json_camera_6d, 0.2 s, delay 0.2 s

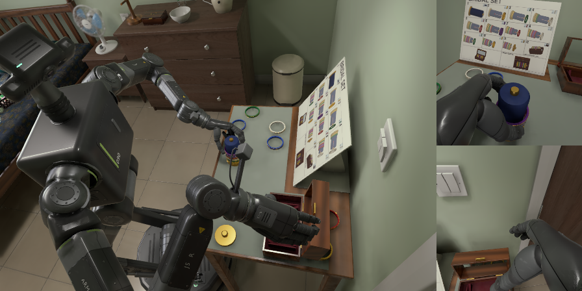R 163 145 620, 49 14 86, 78 38 -50, 96, tips 15 -12 123, 21 106 124, 4 106 125, -13 107 122, -28 104 102. L 54 6 1082, 39 91 14, -92 39 0, 64, tips 16 -7 125, 23 -85 126, 7 -88 126, -10 -41 63, -21 -40 57. Camera 915, -18 -62 -76
{"right": {"position": [0.163, 0.145, 0.620], "rotation": [0.397, -0.915, -0.078, 0.778, 0.380, -0.500], "gripper": 0.096, "thumb": [0.015, -0.012, 0.123], "index": [0.021, 0.106, 0.124], "middle": [0.004, 0.106, 0.125], "ring": [-0.013, 0.107, 0.122], "little": [-0.028, 0.104, 0.102]}, "left": {"position": [0.054, 0.006, 1.082], "rotation": [0.055, 0.130, -0.990, -0.919, 0.394, 0.001], "gripper": 0.064, "thumb": [0.016, -0.007, 0.125], "index": [0.023, -0.085, 0.126], "middle": [0.007, -0.088, 0.126], "ring": [-0.010, -0.041, 0.063], "little": [-0.021, -0.040, 0.057]}}

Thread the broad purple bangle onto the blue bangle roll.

{"right": {"position": [0.172, 0.100, 0.686], "rotation": [0.337, -0.940, 0.050, 0.840, 0.276, -0.467], "gripper": 0.096, "thumb": [0.015, -0.012, 0.123], "index": [0.021, 0.106, 0.124], "middle": [0.004, 0.106, 0.125], "ring": [-0.013, 0.107, 0.122], "little": [-0.028, 0.104, 0.102]}, "left": {"position": [0.054, 0.006, 1.082], "rotation": [0.054, 0.130, -0.990, -0.919, 0.394, 0.002], "gripper": 0.049, "thumb": [0.015, -0.010, 0.125], "index": [0.024, -0.085, 0.126], "middle": [0.006, -0.084, 0.125], "ring": [-0.010, -0.041, 0.063], "little": [-0.021, -0.040, 0.057]}}
